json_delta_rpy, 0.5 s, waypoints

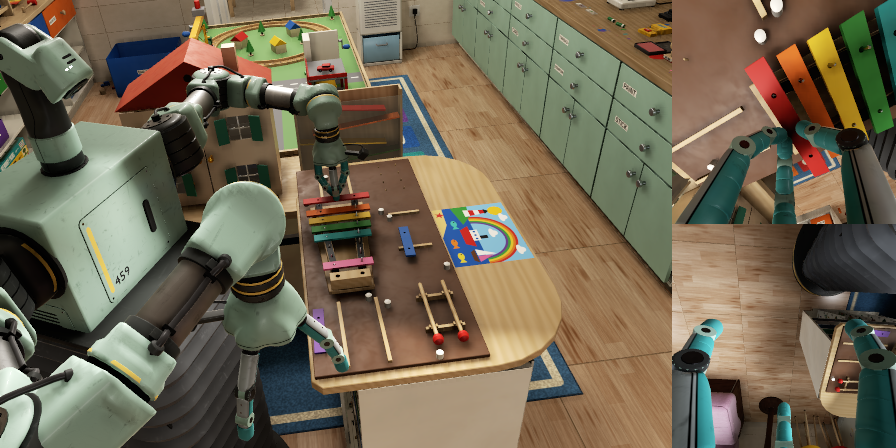R 427 -148 299, 0 0 -100, 0 100 0, 142, tips 0 -82 147, 71 41 147, -71 41 147. L 209 583 75, 5 -2 -100, 45 -89 4, 7, tips 0 24 146, 4 -2 146, -6 -2 146. Base. Camera 701 -541 863, -33 74 -59, 93 35 -7

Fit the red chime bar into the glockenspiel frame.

{"right": {"position": {"x": 0.0, "y": -0.3, "z": 0.0}, "rotation": {"roll": 0.0, "pitch": -0.1, "yaw": 0.0}}, "left": {"position": {"x": -0.4, "y": -0.6, "z": -12.9}, "grip": 0.12, "thumb": {"thumb_x": 0.0, "thumb_y": -21.4, "thumb_z": -10.6}, "index": {"index_x": -24.8, "index_y": 14.7, "index_z": -22.0}, "middle": {"middle_x": 24.8, "middle_y": 12.6, "middle_z": -20.0}}, "base": {"forward": 0.0, "left": -0.1, "turn_left": 0.0}}
